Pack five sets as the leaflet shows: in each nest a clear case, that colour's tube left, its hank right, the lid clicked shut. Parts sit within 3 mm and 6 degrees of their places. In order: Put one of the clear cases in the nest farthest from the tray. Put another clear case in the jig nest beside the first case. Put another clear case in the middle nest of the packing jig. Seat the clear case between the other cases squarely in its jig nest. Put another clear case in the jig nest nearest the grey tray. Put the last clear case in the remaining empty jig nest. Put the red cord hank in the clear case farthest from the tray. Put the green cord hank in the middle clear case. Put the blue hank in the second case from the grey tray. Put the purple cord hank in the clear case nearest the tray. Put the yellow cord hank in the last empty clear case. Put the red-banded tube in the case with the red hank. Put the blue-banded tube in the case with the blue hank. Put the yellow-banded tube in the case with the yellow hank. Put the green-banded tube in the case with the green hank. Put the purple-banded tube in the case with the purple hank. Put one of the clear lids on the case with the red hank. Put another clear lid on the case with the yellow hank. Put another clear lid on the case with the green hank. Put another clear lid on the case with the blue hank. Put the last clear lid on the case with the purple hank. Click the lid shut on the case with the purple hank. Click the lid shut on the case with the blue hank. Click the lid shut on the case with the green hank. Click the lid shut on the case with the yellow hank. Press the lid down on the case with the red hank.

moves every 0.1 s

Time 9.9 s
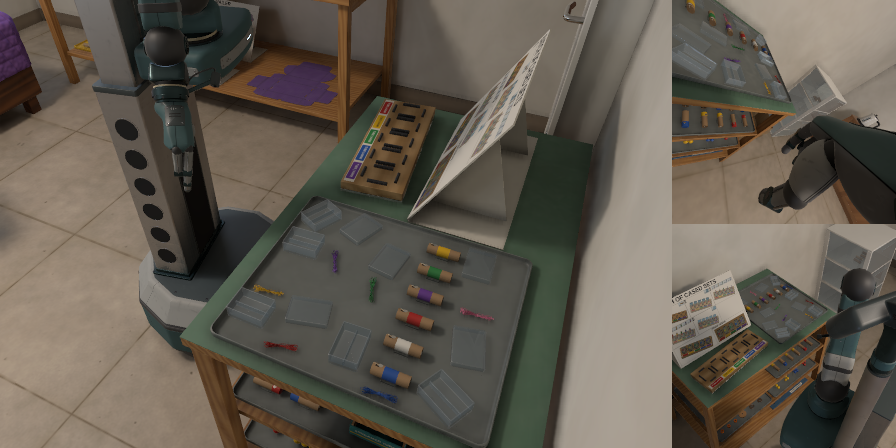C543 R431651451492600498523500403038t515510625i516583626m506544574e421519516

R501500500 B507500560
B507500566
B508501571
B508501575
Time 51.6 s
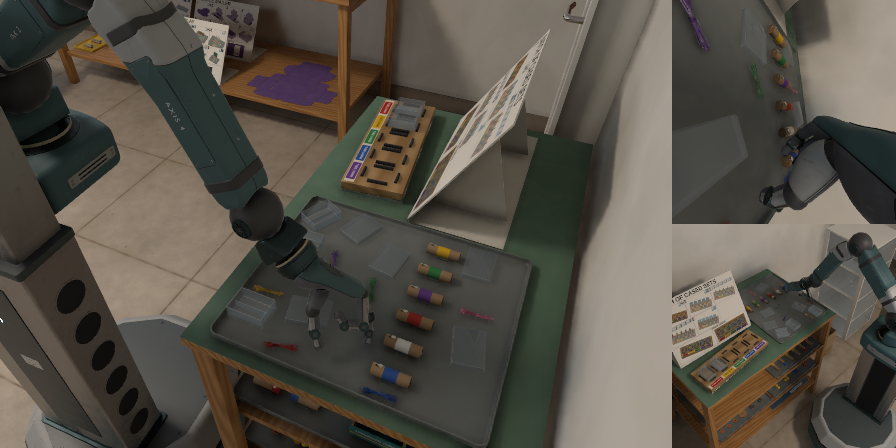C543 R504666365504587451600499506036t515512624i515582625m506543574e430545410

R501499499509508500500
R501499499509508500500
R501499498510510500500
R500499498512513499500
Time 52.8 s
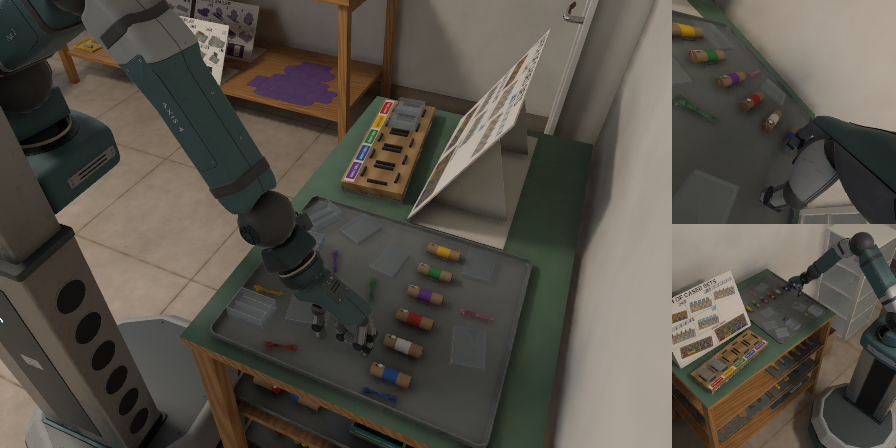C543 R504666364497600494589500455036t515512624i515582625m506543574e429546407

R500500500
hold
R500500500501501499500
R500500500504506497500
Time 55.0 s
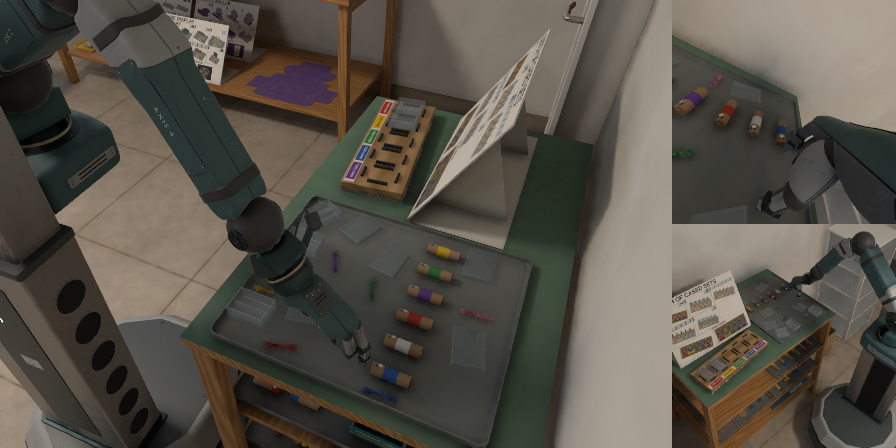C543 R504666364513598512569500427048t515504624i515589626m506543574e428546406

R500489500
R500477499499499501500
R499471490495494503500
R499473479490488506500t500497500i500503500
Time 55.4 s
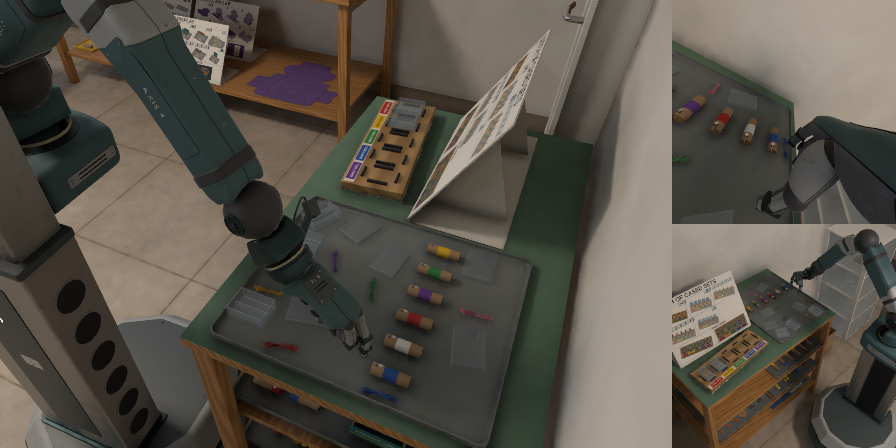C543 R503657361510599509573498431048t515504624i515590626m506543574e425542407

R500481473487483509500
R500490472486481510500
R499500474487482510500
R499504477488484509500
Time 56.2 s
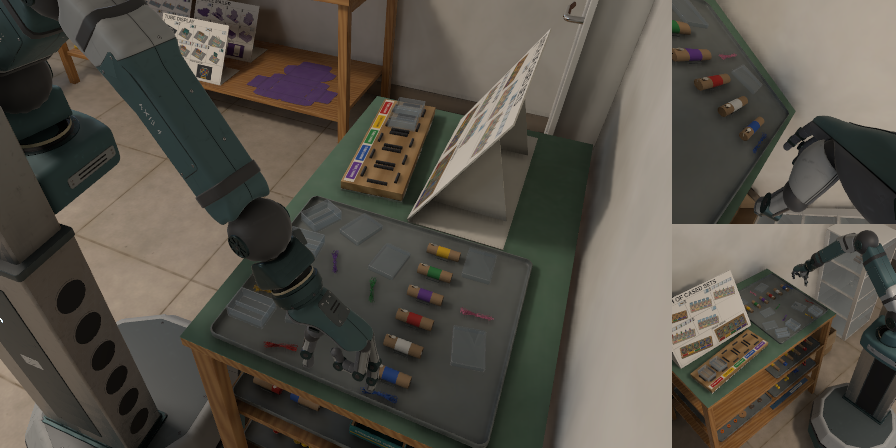C543 R502657345493598484591500459052t515501624i515592626m506543574e425546402

R500501498499499500500
hold
R500501500
hold
hold
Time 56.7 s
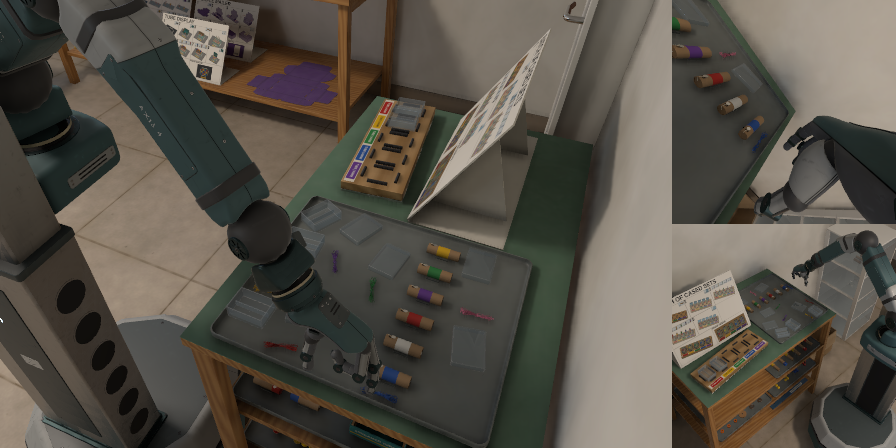C543 R502657345493598483592500460052t515501624i515592626m506543574e425546402

hold
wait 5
R493494507
R485489516501500500500
R475486527
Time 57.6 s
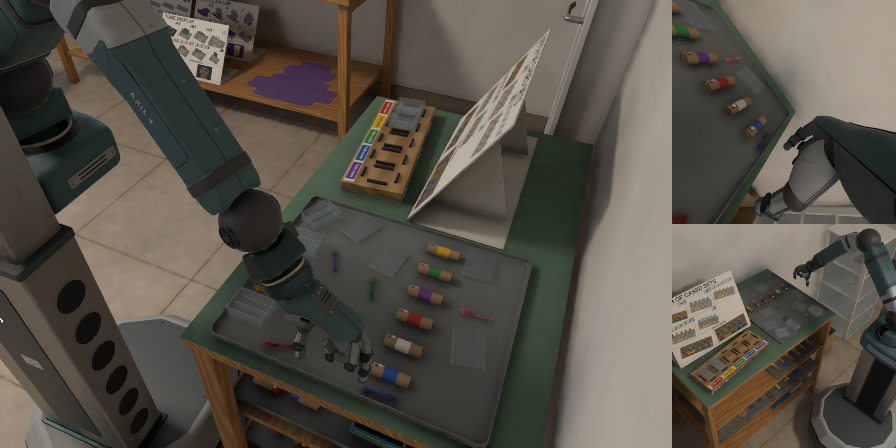C543 R498654349493598484592500460052t515501624i515592626m506543574e423542403

R467489535502501499500
R461493541503502499500
R458497545503502499500
R458502546503502499500
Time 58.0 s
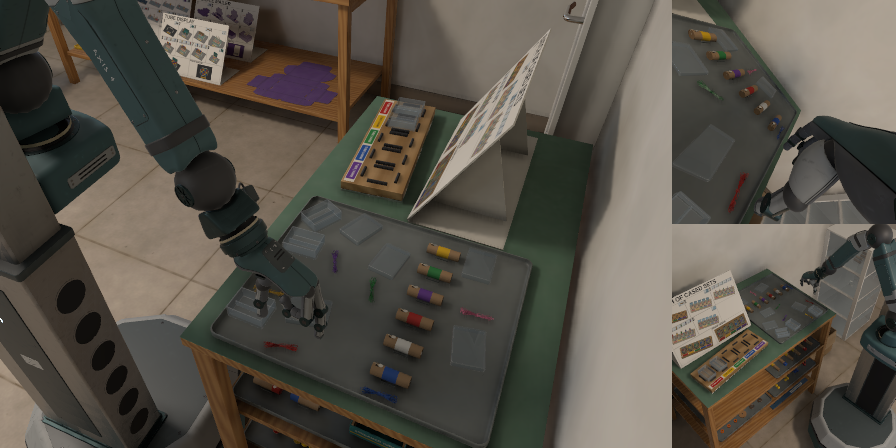C543 R483652366495599486591499458052t515501624i515592626m506543574e415531412

R459506545503501500500
R463510540503501500500
R469512533503500500500
R479512523
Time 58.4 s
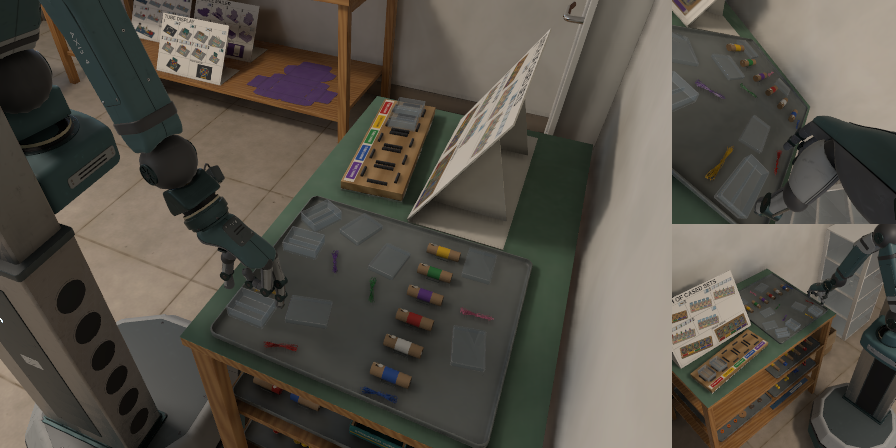C543 R468656381496599490590499457052t515501624i515592626m506543574e409525417

R489510513
R495507506
R498504503
R499502502
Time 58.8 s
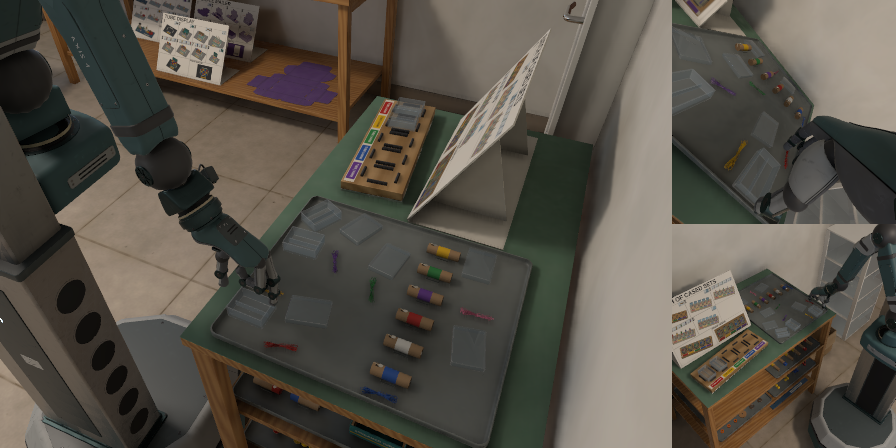C543 R466658384496599490591500458052t515501624i515592626m506543574e410525418

hold
hold
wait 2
R500510500
R500519500
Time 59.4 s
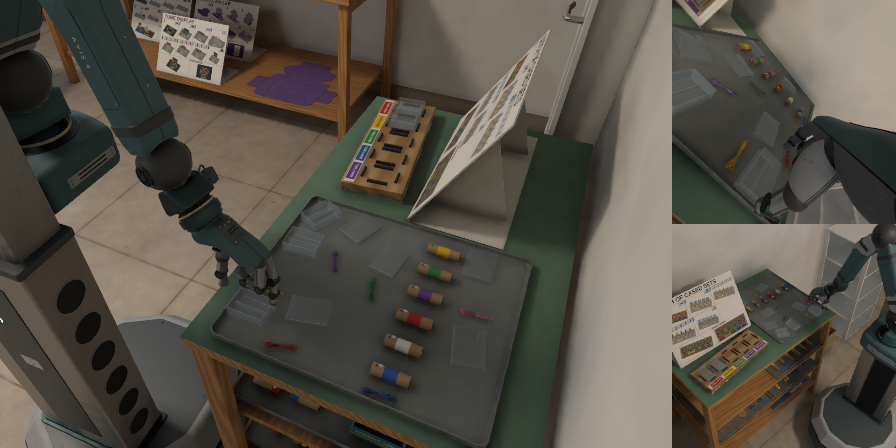C543 R466659384496599491591500458052t515501624i515592626m506543574e411526417

R500523500
R501519500
R500512500
hold
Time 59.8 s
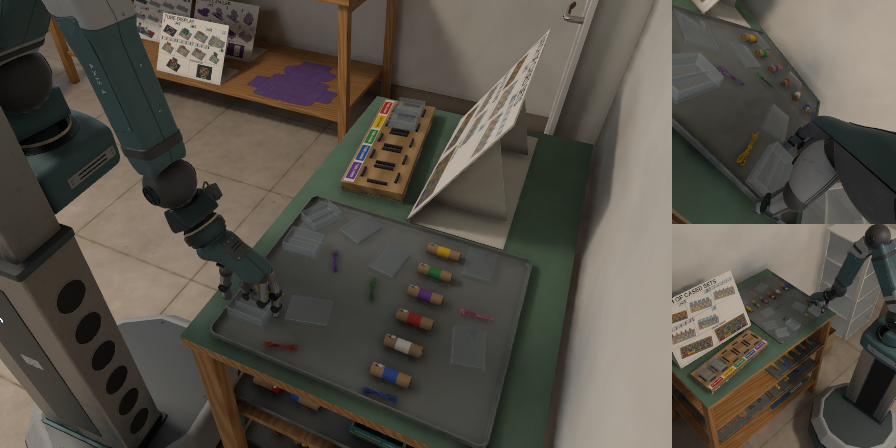C543 R466667384496599491591500458052t515501624i515592626m506543574e416531413

hold
Rt500506500i500495500
Ri500490500
Ri500496500
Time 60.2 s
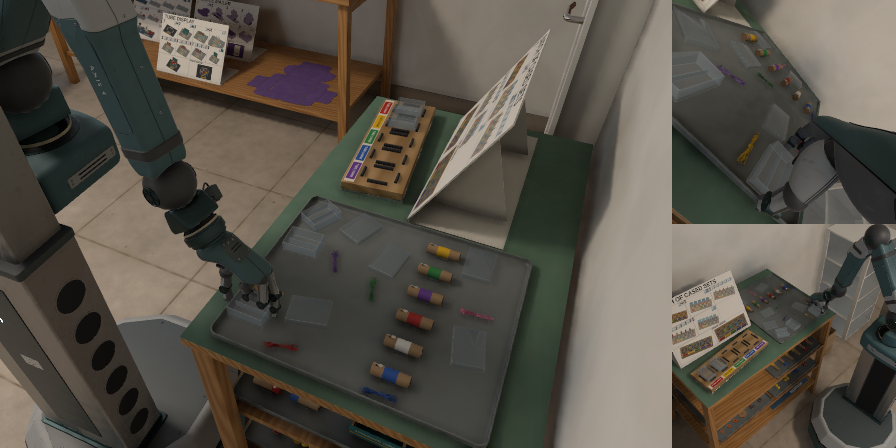C543 R466667384496599491591500458045t515505624i515587626m506543574e417531413

Rt500505500i500496500
Rt500503500i500498500
Rt500504500i500495500m500500497
R500499500
R500495500t500505500m500500497
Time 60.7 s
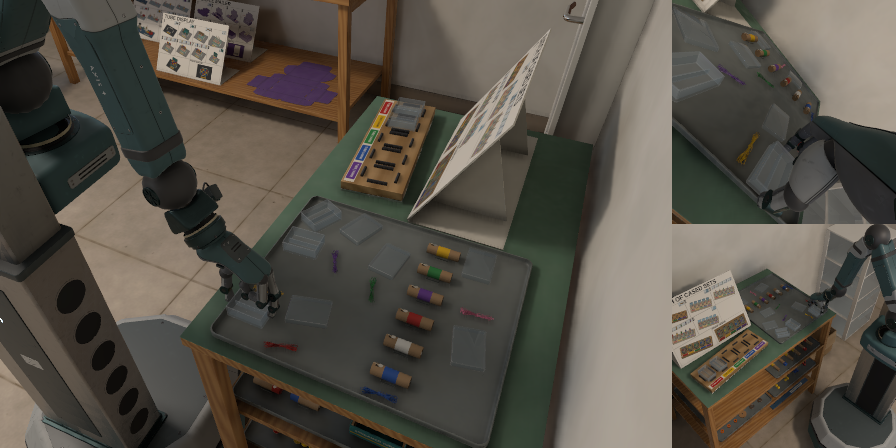C543 R466667384496599491591500458043t515507624i515585626m506543572e416531413

R500490500m500500497
R499483500m500500497
R500479500m500500497
R500480500
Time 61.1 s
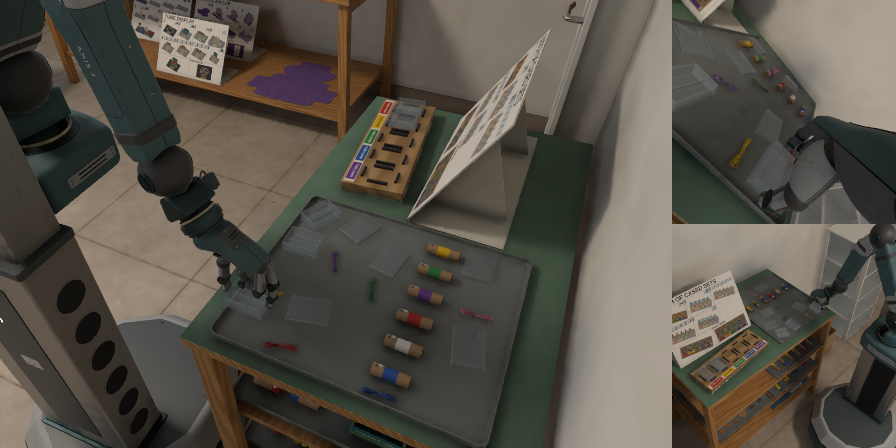C543 R466660384496599490591500458042t515507624i515585626m506543568e412527416

R500483500
R500490500
hold
hold
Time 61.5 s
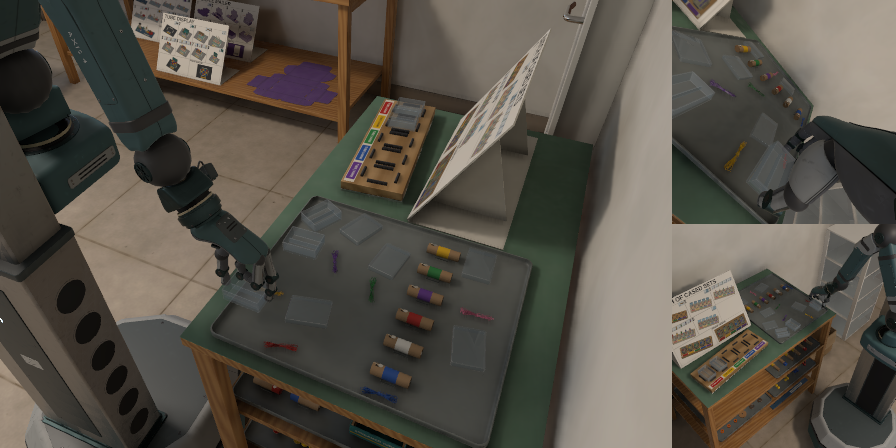C543 R466657384496599491591500458042t515507624i515585626m506543568e409524418

R507495510501498499500
R513489523502496499500
R522486537503495497500
R528487548505494496500
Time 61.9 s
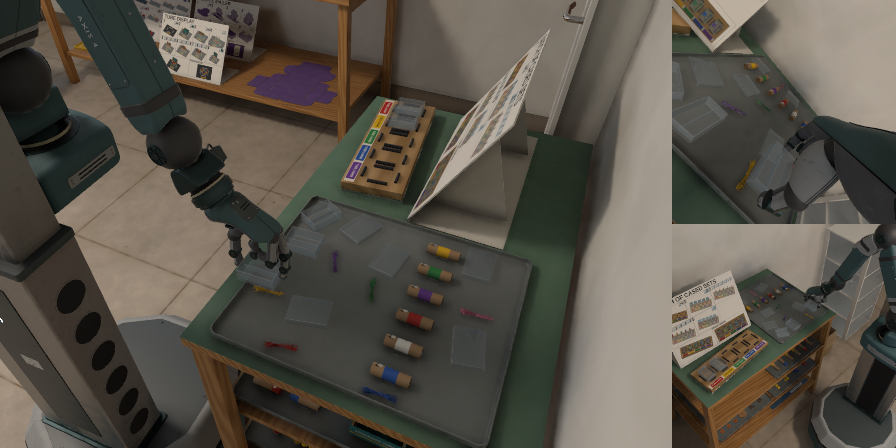C543 R473653394499600493593499463042t515507624i515585626m506543568e408523423

R534488556506495495500
R536490559508495494500
R537493561509496494500
R537495562510497494500
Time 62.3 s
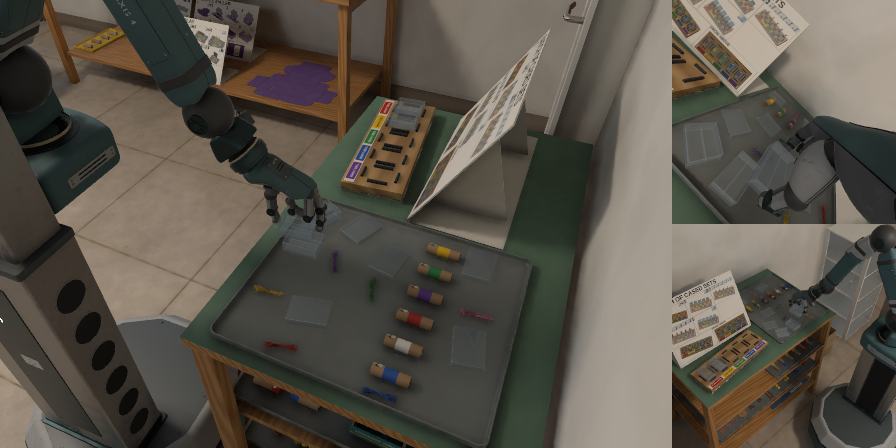C543 R487649417506600504595495468042t515507624i515585626m506543568e410522431

R537496563510497494500
R537497564511498495500
R537498564511499496500
R537499563512499496500
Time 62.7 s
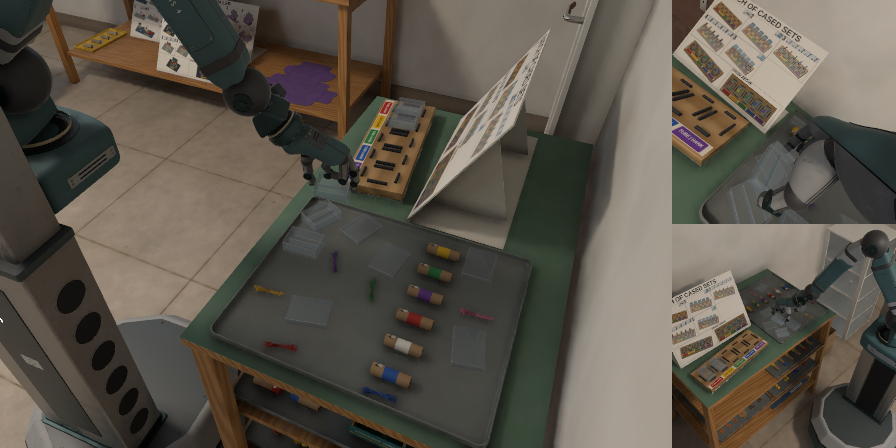C543 R502648442512598518595494470042t515507624i515585626m506543568e417525439

R536500562512500496500
R536501562512500496500
R537502563512500497500
R537504563512501498500
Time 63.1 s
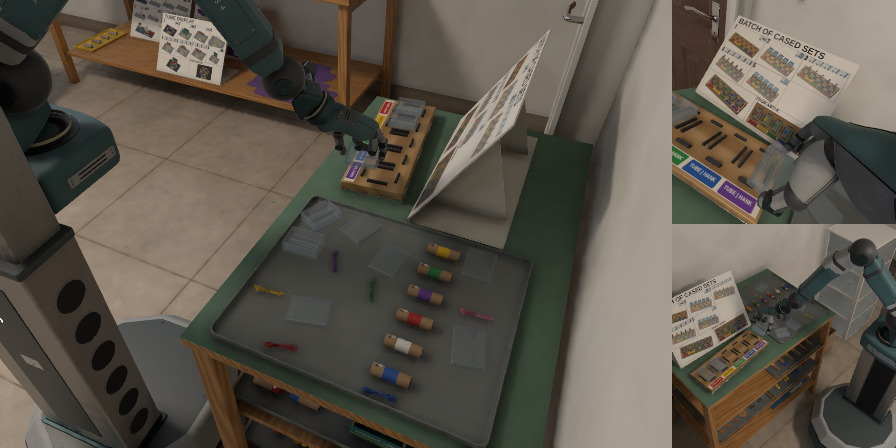C543 R517648467515593533595495469042t515507624i515585626m506543568e425531448

R537505562512501498500
R536506560511501498500
R533507555510501499500
R529509549508501499500
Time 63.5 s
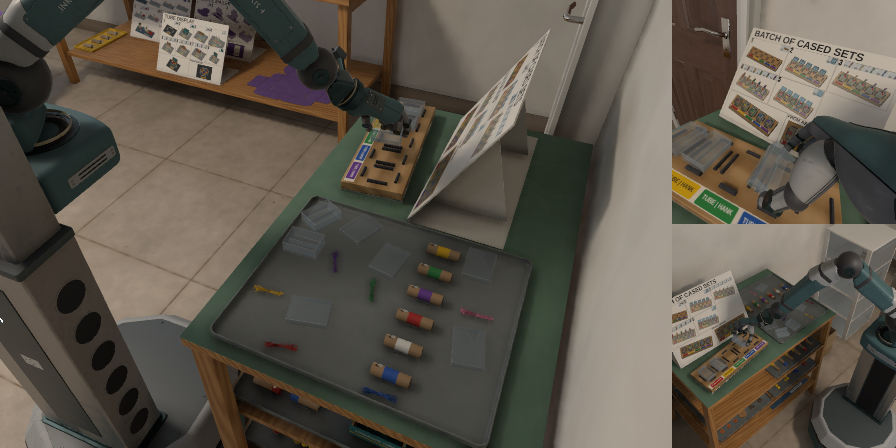C543 R531651490517587546594499467042t515507624i515585626m506543568e434541457

R521508535506500499500
R512506522
R506503511
R503502505
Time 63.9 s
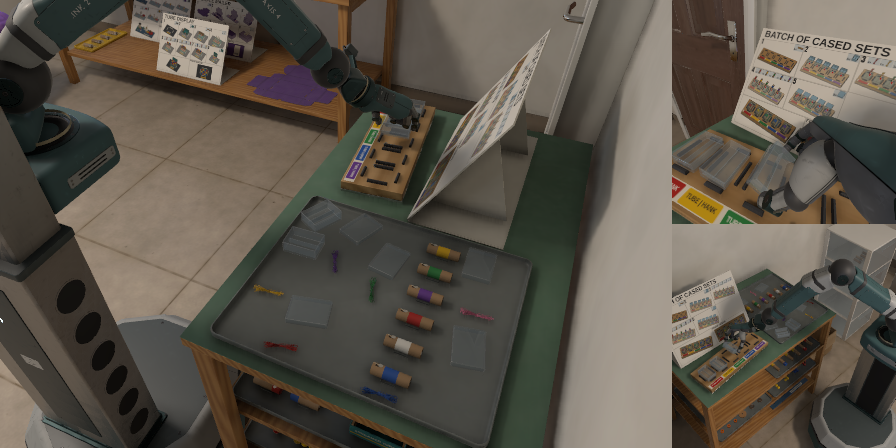C543 R536653499517585549595500468042t515507624i515585626m506543568e438548462

R502501502500500500500
R501500501
R500500501
hold
hold
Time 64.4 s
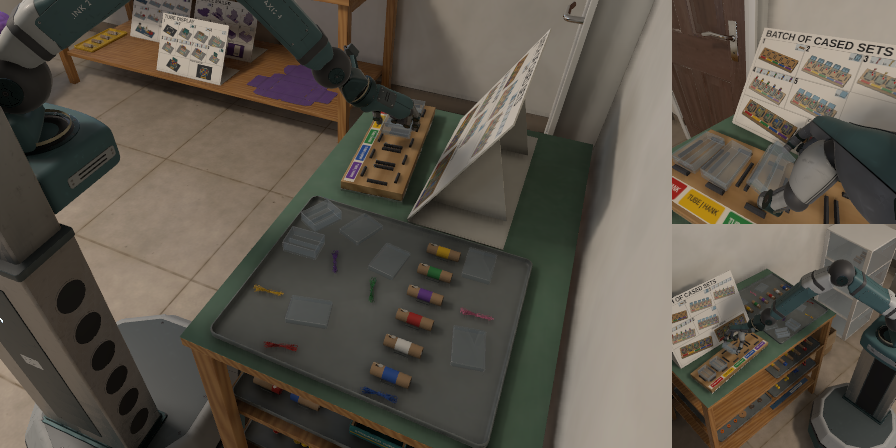C543 R536653499517585550595500468042t515507624i515585626m506543568e438548462

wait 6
R500508500
R499515500
R499517500
R500513500
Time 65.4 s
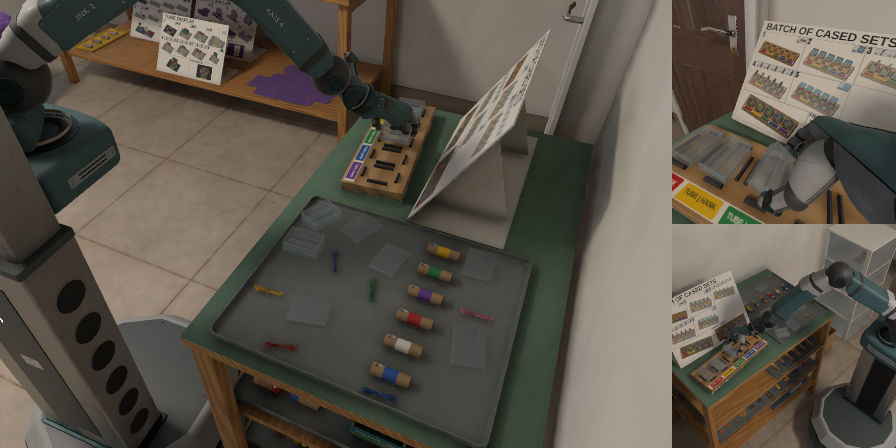C543 R536658499517585550595500468042t515507624i515585626m506543568e440551463

R500509502
R501506504
R501505505501500499500
R502505505
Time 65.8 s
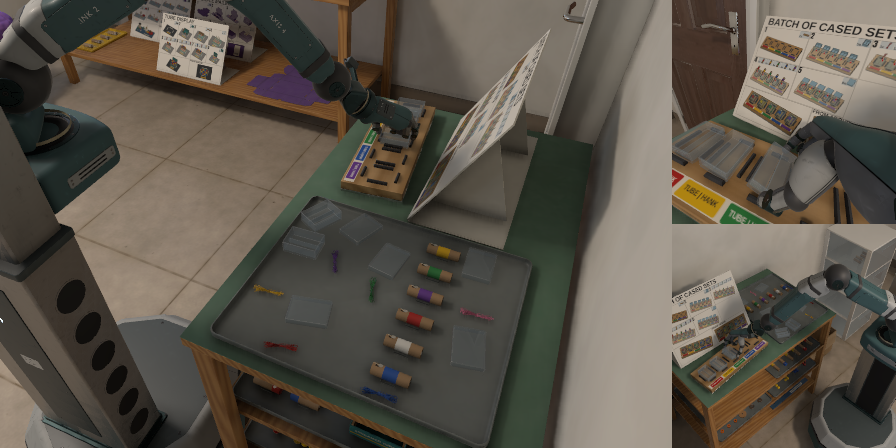C543 R536660501517585550595500468042t515507624i515585626m506543568e441553464

R501505505
R501505504501500500500
hold
hold
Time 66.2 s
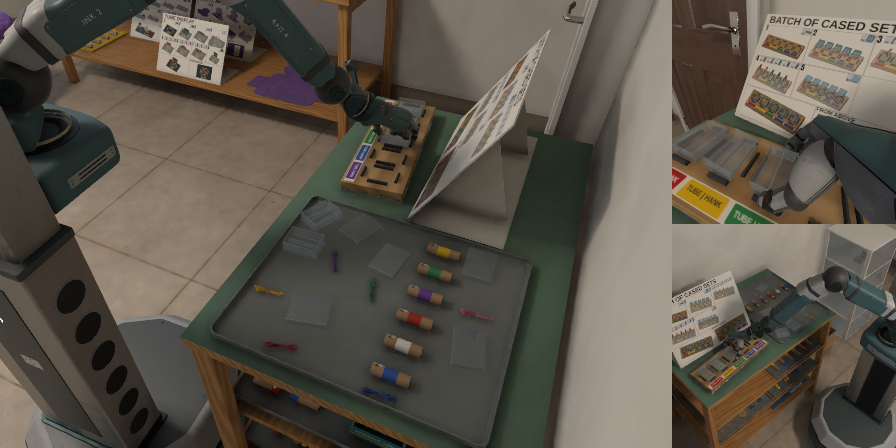C543 R537662502518584551595500468042t515507624i515585626m506543568e442555464

hold
R500501501t499503500
Rt500501500i500499500
Rt500499500i500501500
Rt500497500i500503500
Rt500497500i500503500
hold
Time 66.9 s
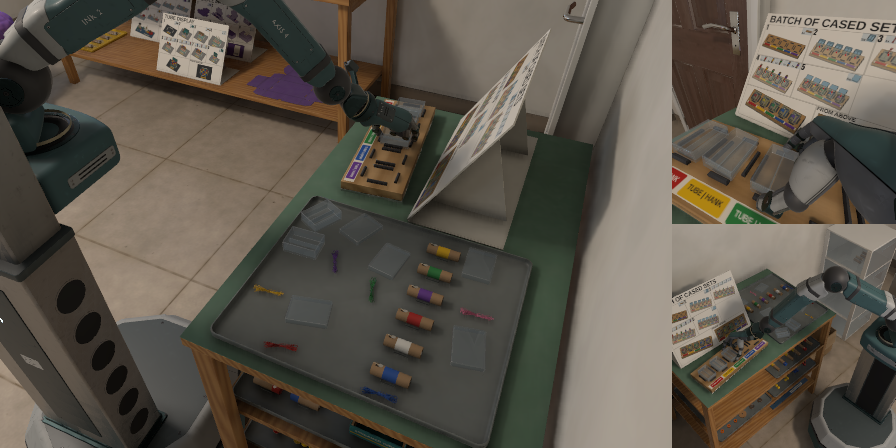C543 R537662502517584551595500468047t515504624i515589625m506543568e442555464

R500498500m500500503
R500489500i500501500m500500504
R501479502m500500505
R505472513502500499500
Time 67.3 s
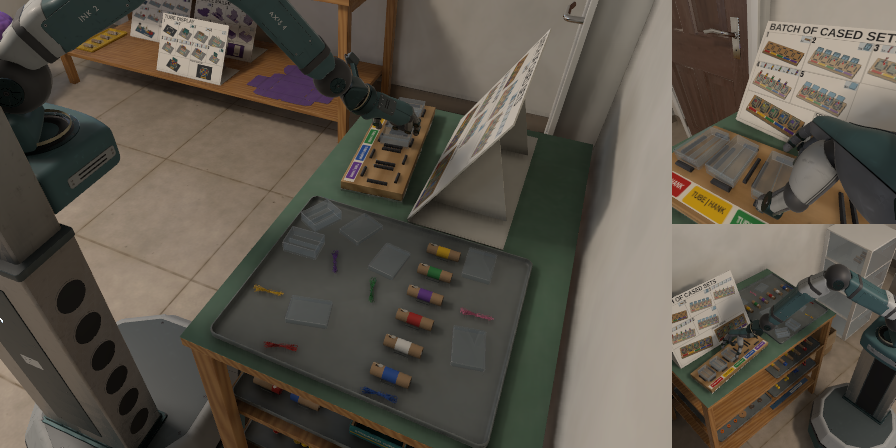C543 R537657503518584551595500468048t515504624i515590625m506543572e440552464

R509473525505500498500t500497500i500503500m500500502
R512483534508501497500
R512495535509501497500m500500501
R509503527507501498500
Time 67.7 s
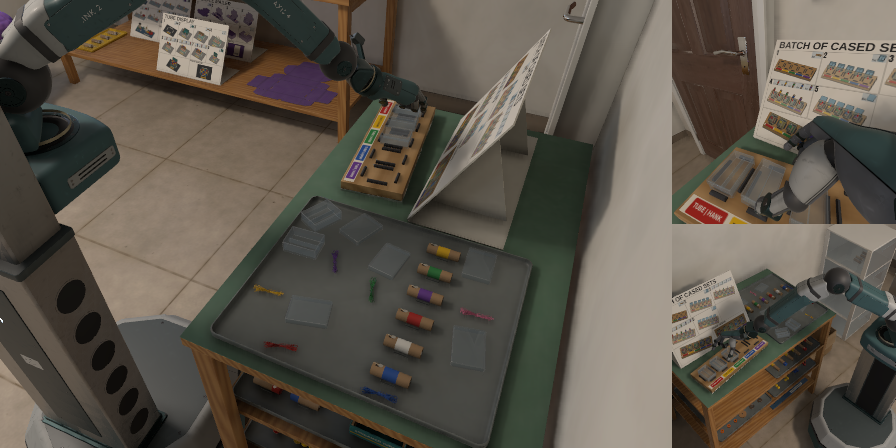C543 R542651516521578559594500467051t515501624i515592626m506543574e440554468

R505505516
R502504508
R501502505
hold
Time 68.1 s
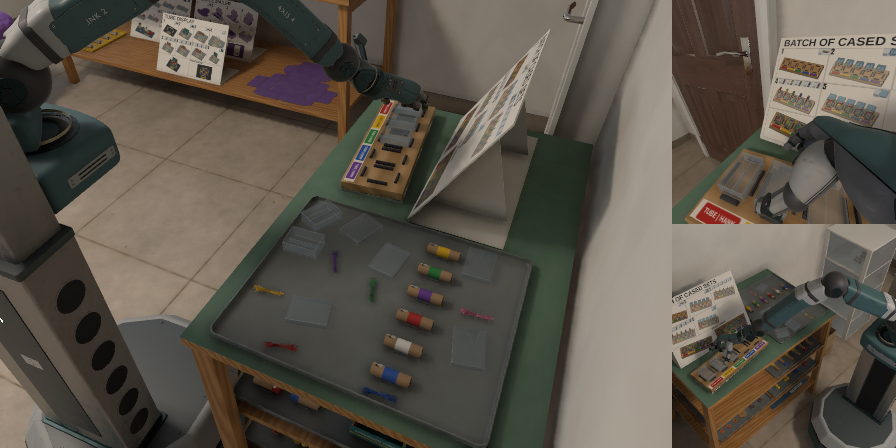C543 R543652520521576561594500467052t515501624i515592625m506543574e441557470

R500500501
hold
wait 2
R500510500501500500500
R500520500
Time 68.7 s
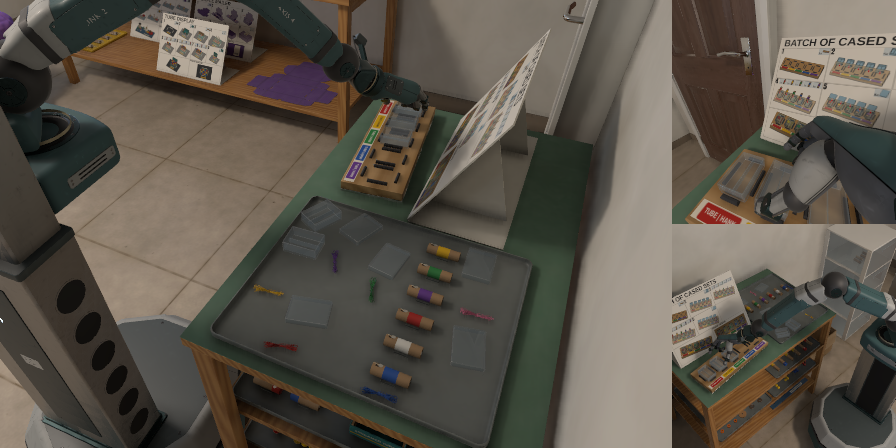C543 R543653520521576561594500467052t515501624i515592625m506543574e441558470

R500524500500500500500
R500519500
R500511499
R500504499
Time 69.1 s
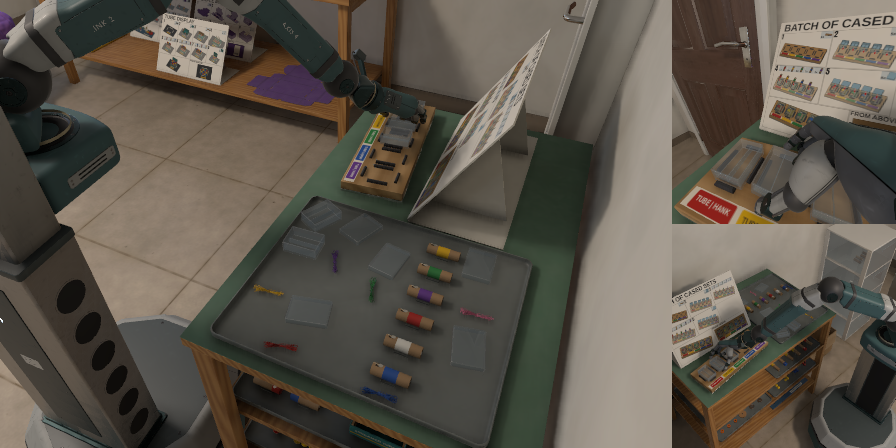C543 R543661520521576561594500467052t515501624i515592625m506543574e444563471

hold
Rt500506500i500495500
Ri500490500
Rt500506500i500496500
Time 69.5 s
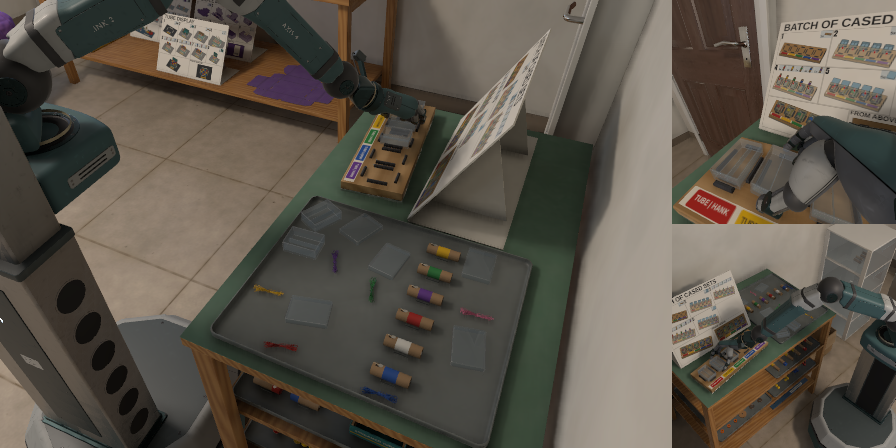C543 R543661520522576561594500467045t515505624i515587626m506543574e444563471

Rt500505500i500496500
Rt501503500i501498500
Rt501504500i501495500m500500498
Rm500500497
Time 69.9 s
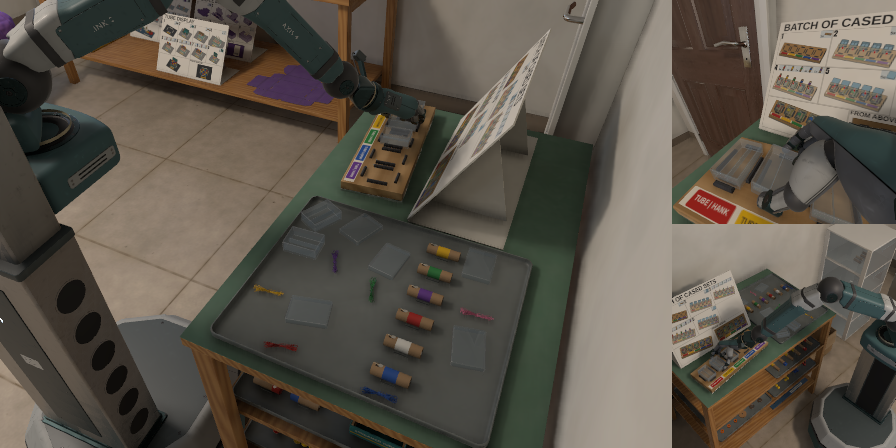C543 R543661520521576561594500467043t515507624i515585625m506543573e444563471

R500499499t500505500i500495500m500500497
R499499498499500500500m500500497
R498499497m500500497
R498500497498499500500m500500497
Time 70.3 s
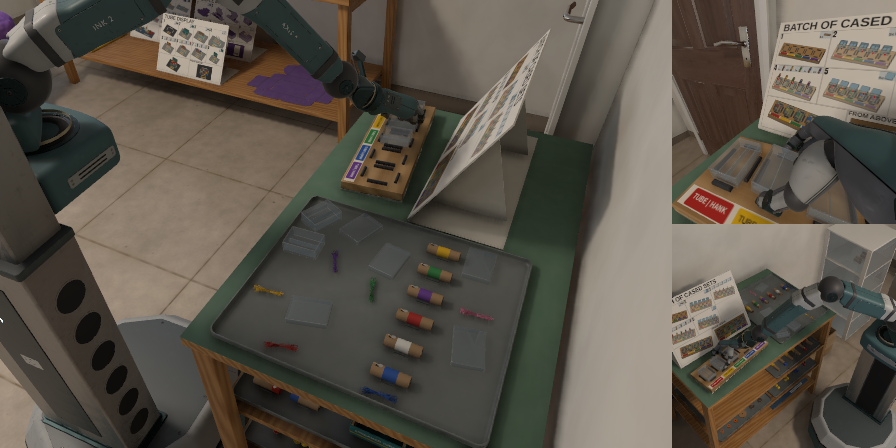C543 R542661519521577561594500467042t515507624i515585625m506543569e443562471

R499500498
R500501499
R500502500
R501503501
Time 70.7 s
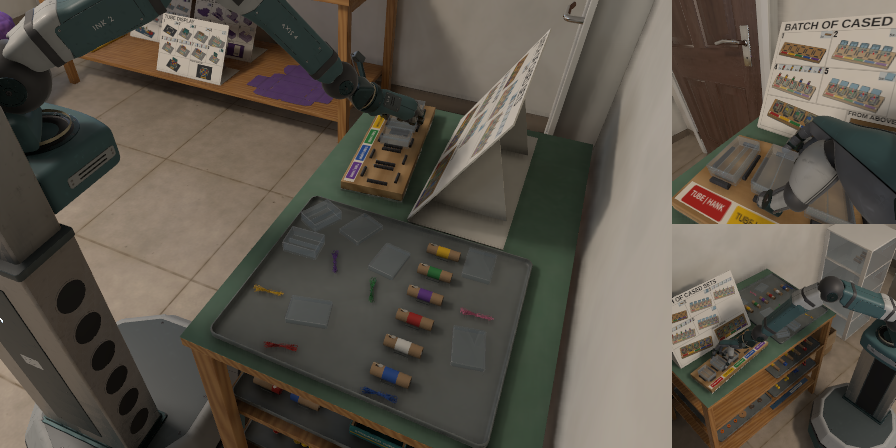C543 R542662518521577560595499468042t515507624i515585625m506543568e444562471

hold
R500501501
hold
hold
Rt499504500i500496500
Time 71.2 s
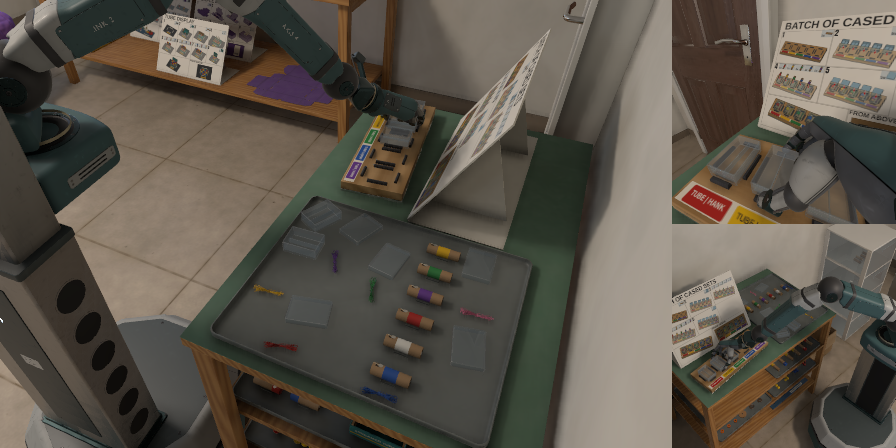C543 R542662519521577560595500468042t515507624i515585625m506543568e444563471

Rt500501500i500499500
Rt500499500i500501500
Rt500497500i500503500
Rt500495500i500505500
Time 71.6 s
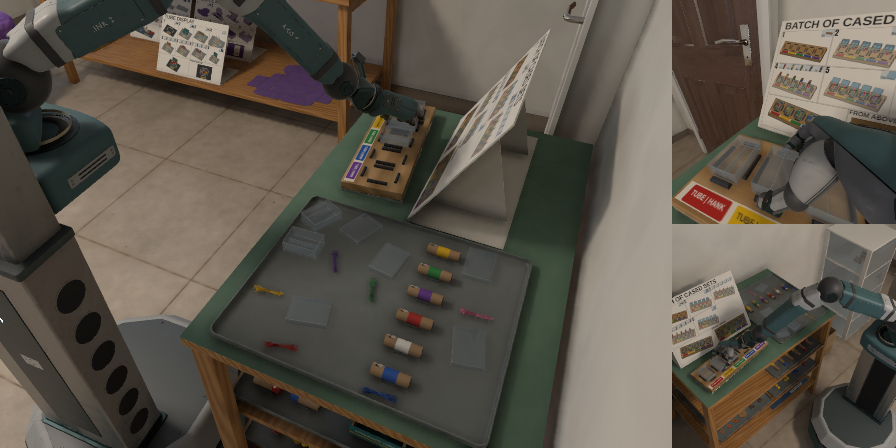C543 R542662519521577560595500468045t515505624i515587625m506543568e444563471

Rt500492500i500509500m500500503
Rt500494500i500507500m500500505
Rm500500505
R500498500
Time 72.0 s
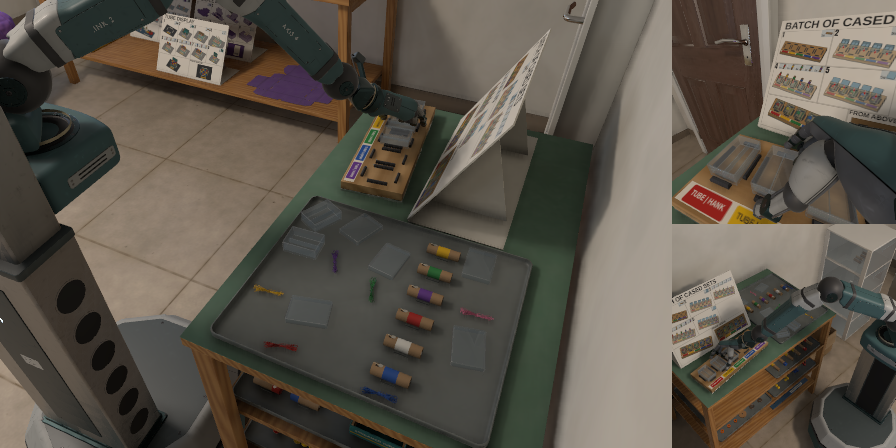C543 R542662519521577560595500468056t515498624i515595625m506543572e444563471

R499489499m500500502
R496479494
R487476478497501500500
R476482460494501501500t500506500i500496500
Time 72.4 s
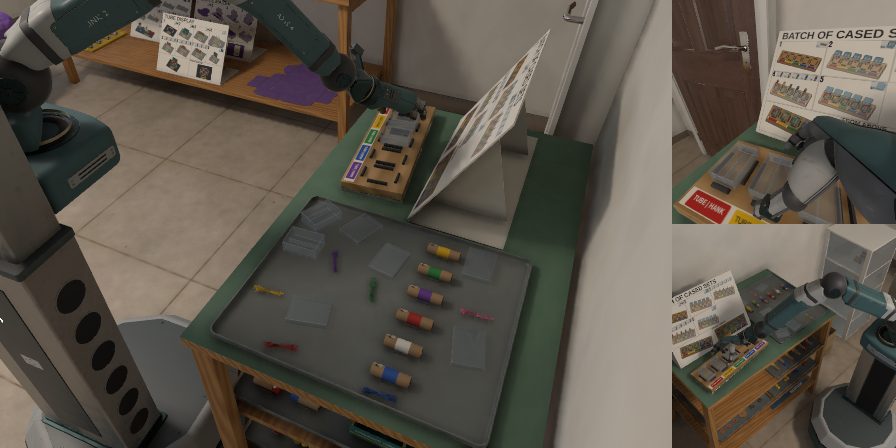C543 R540656515521578559594499467056t515498624i515595625m506543574e441556469

R469487448492500501500
R466491443490499502500i500496500
R465494442488499502500t500503500
R465496441488499503500t500507500i500494500m500500498
